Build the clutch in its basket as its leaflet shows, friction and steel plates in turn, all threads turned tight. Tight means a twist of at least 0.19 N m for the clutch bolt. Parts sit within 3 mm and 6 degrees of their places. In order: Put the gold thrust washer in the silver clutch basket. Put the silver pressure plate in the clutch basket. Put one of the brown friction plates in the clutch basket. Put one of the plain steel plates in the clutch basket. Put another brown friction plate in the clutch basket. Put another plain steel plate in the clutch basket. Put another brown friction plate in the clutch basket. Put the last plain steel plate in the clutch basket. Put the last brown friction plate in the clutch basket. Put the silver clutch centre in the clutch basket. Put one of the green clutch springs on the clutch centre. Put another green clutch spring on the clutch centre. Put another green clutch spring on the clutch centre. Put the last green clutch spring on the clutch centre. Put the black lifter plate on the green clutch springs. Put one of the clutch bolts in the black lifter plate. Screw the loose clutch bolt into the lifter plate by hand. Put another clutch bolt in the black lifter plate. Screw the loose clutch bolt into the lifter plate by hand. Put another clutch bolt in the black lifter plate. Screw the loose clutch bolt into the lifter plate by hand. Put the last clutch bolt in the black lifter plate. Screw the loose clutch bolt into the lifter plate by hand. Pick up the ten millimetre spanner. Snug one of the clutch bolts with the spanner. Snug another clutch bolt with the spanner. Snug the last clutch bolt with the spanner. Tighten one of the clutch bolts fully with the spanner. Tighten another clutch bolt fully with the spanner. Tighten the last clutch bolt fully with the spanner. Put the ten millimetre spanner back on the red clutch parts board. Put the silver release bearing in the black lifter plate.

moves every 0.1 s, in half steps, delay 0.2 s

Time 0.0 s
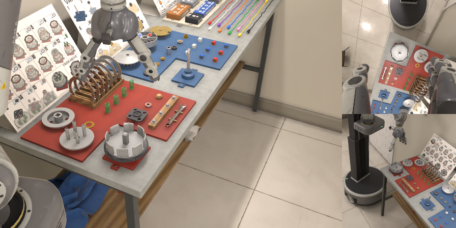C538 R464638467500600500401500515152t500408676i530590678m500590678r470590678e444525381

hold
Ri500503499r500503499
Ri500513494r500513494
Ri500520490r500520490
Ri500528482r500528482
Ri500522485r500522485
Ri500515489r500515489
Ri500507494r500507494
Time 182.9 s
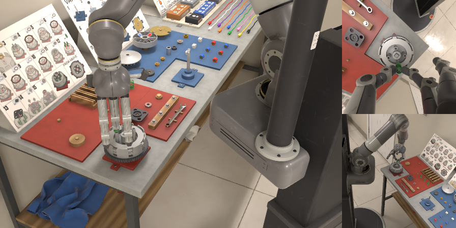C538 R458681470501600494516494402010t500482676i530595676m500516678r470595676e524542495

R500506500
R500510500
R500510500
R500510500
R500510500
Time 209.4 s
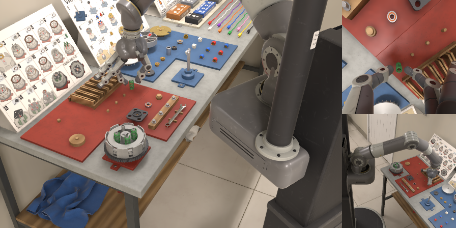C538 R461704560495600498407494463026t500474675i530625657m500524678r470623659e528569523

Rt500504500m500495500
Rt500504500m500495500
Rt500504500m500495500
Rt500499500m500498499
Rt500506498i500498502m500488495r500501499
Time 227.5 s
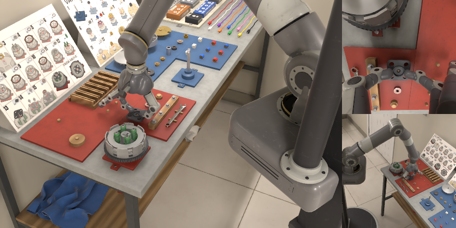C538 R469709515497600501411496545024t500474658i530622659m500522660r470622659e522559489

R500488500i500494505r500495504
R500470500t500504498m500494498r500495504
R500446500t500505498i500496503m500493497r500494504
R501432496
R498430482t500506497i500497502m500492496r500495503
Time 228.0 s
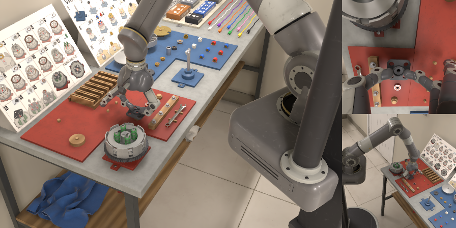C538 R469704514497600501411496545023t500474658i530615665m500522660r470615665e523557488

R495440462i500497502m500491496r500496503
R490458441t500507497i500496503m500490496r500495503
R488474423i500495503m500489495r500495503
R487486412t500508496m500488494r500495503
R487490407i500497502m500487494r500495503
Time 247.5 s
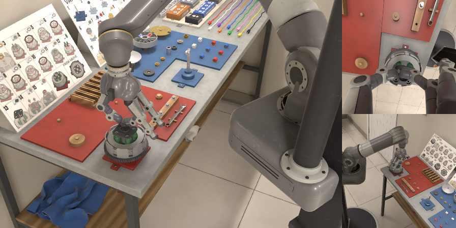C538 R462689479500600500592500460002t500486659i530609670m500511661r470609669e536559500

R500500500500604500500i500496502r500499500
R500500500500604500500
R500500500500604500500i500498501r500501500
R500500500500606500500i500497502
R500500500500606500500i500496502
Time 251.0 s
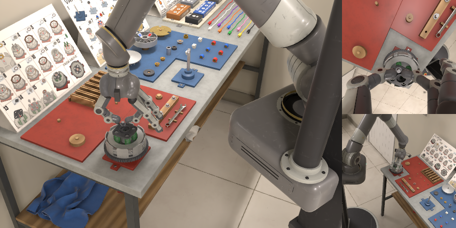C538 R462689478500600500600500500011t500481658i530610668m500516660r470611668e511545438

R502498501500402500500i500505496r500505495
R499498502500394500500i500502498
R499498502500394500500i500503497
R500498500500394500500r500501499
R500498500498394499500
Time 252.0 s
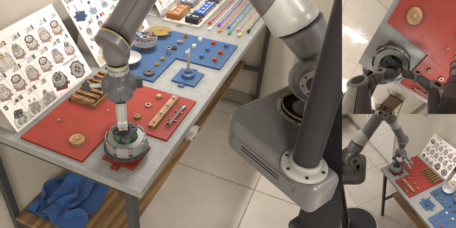C538 R462689479500600500476500597011t500481658i530625657m500516660r470626656e519542457

R498500499500394500500
R500500500500394500500
R500500500498394499500
R500500500498394499500
R500500500500394500500
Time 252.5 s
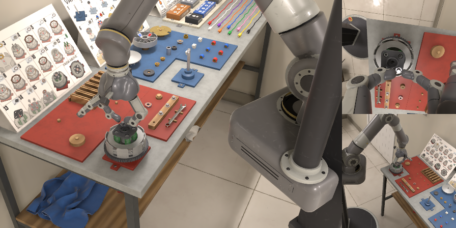C538 R462689479500600501404500528011t500481658i530625657m500516660r470625657e523543467

R501500498500394500500
R501500498500394500500
R500500500500394500500
R500500500500394500500
R502500501500394500500
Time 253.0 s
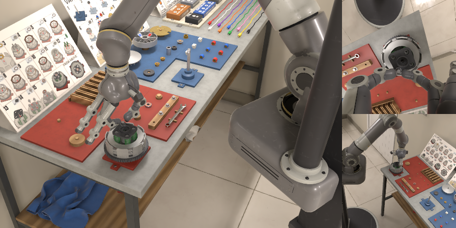C538 R462689478500600500428500431011t500481658i530625657m500516660r470625657e527545476

R502500501500394500500
R500502500498396499500
R500502500500398500500
R500502500500398500500
R501500498500398500500e513520534
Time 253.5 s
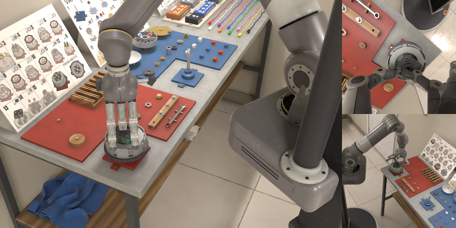C538 R462689478500600500523500403011t500481658i530625657m500516660r470625657e530549486

R503502500500396500500e522536555
R502502501500396500500t500503500m500497500e533558575
R500500503500414500500t500505500m500495500e527550559
R499500502500436500500m500495500
R498500496500464500500t500504500m500495500
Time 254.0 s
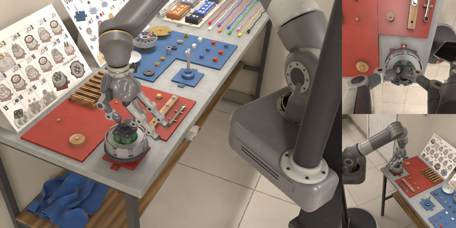C538 R462690478500600500595500468010t500482658i530625657m500516660r470625657e536558499

R500500497500488500500t500499500m500495500
Rt500504497i500498502m500490494r500499501
Rt500512492i500493506m500479485r500495504
R500500500500504500500t500520486m500470475r500492507
R500500500500520500500i500492506m500469475r500492507
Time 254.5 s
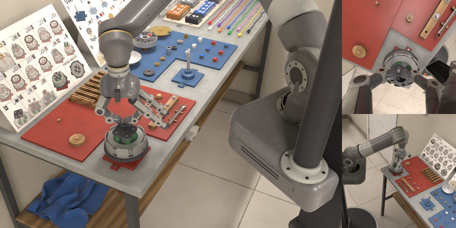C538 R462689478500600500600500500002t500485658i530625657m500511661r470625657e538561503

R500500500500542500500t500522486i500492506m500468474r500492506
R500500500500570500500i500492506r500492506e484472467
R500500500500594500500i500492505m500467473r500492505e469446434
R500500500500604500500t500521485i500492505r500492505e469452434
R500500500500604500500i500492505r500493504
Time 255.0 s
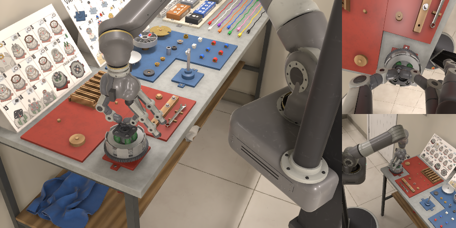C538 R462689478500600500595500467002t500486658i530613666m500511661r470613666e536558499

R502500501500602500500i500492505r500492504
R502500501500602500500i500492505r500493504
R501500498500604500500i500493503r500493503
R501500498500606500500i500496502r500494503
R501502498500606500500
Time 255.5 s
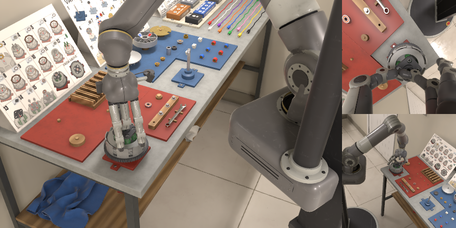C538 R462689479500600500523500403002t500486658i530601674m500511661r470602673e531550486

R501502498500606500500i500497501r500497501
R501500498500608500500
R501500498498608499500
R501502498500608500500
R501502498500606500500
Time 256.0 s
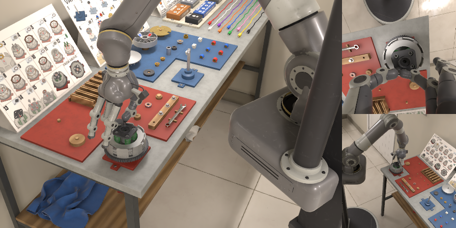C538 R461689479500600500428500431002t500486658i530595676m500511662r470595676e527546477

R502500497500606500500
R501500498500606500500
R500502497500606500500
R501502498500608500500
R501500498500608500500
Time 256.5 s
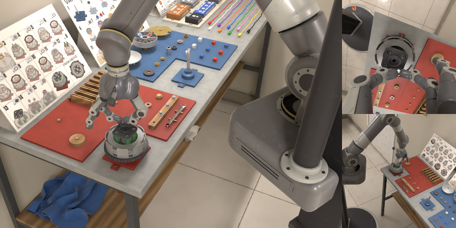C538 R462689479500600500404500528002t500486658i530594676m500511661r470595676e523543467

R501500498500606500500
R500500497500606500500
R500500497500606500500
R501500498500606500500
R501500498501606498500
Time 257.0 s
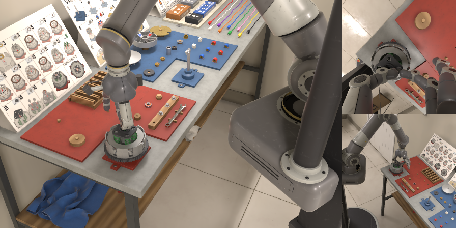C538 R462689479500600500477500597002t500486658i530594676m500511661r470595676e519542457

R498500499501608498500
R498500499502608501500
R500500500502608501500e487504466
R500500500500606500500
R500500500500592500500
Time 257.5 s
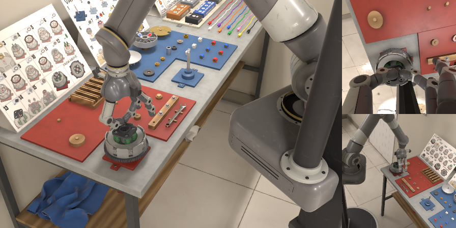C538 R462690479500600500573500569002t500486658i530594676m500511662r470595676e514543446

R500500500500570500500
R500500500500544500500
hold
hold
Rt500520486m500468473
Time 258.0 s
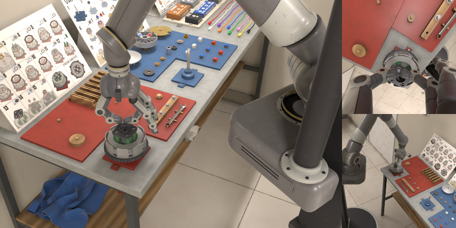C538 R462690478500600500600500500002t500486658i530594676m500511662r470595676e511545439

Rt500510494m500482489
Rt500499500m500499500
Rt500498500m500502500
Rt500497500m500503500
Rt500496500m500505500
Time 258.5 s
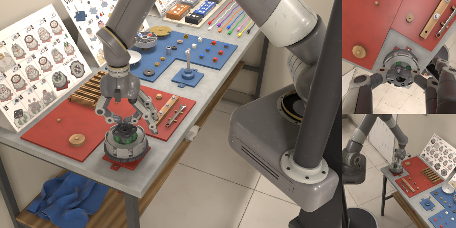C538 R462690479500600500600500499002t500485659i530594676m500511662r470595676e511545439

Ri500513494m500505500r500512494
Ri500520489m500503499r500517491
Ri500523486r500517490
Rt500500499i500515489m500500499r500516489
Ri500511491r500513490
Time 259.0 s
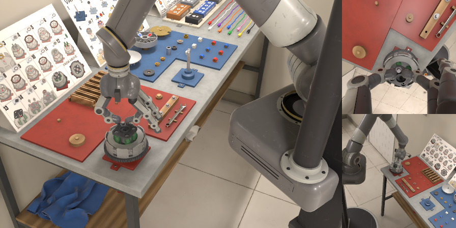C538 R462690479500600500600500499011t500482658i530608669m500516661r470607670e511545439

R500492500i500507494r500510493
R500480500r500506495
R505472503500490500500i500503498r500503497
R509470511500472500500
R515484523500446500500r500505496
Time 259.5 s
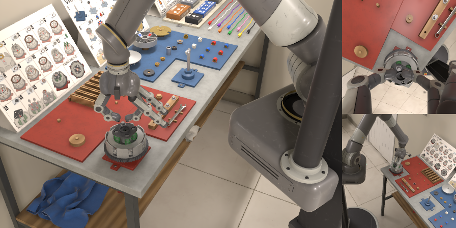C538 R462687479500600500600500500011t500482658i530623658m500516660r470623658e512544438

R525504535500418500500r500505496
R531518539500402500500
R531520539498400499500
R531520539498400499500
R530520541500400500500
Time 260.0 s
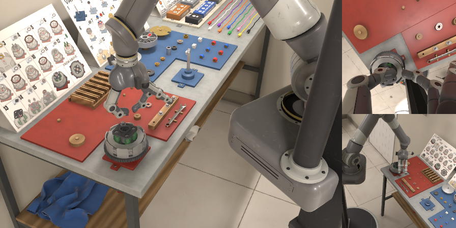C538 R468686487500600500576500564011t500482658i530625657m500516660r470624658e518540448

R530520541500402500500
R530518541500402500500
R531518539500400500500
R531520539500400500500
R531520539500400500500
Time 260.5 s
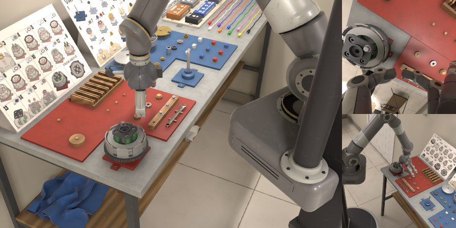C538 R476692498500600500489500599011t500482658i530625657m500516660r470625657e523542465

R530520541500400500500
R530520541498400499500
R531520539498400499500
R529520538500408500500
R526520533500420500500
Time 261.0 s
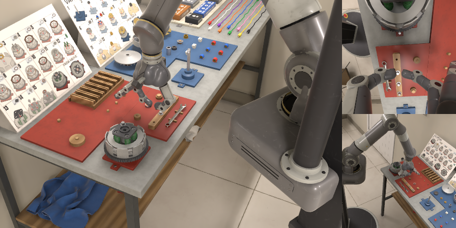C538 R484697509501600500411500546011t500482658i530625657m500516660r470625657e531546481

R517520522500444500500
R509522511500474500500
R502516504500492500500
hold
hold
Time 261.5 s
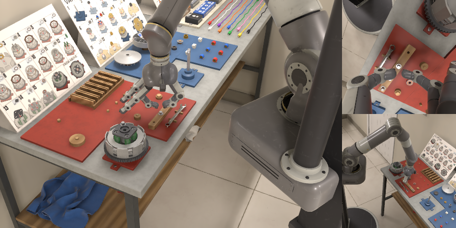C538 R489703516500600500400500493011t500482658i530625657m500516660r470625657e537551492

R501500498
R501510498500504500500
R500520500
R500522500500502500500
R500520500t500504500m500495499
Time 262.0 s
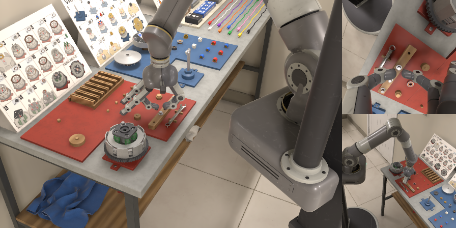C538 R489705516500600500400500495011t500482658i530625657m500516660r470625657e536552493

R500510500502502501500t500505500
Rm500495500
R500500500t500504500m500495500
Rt500499500m500499500
Rt500501499i500499501m500497498r500499501
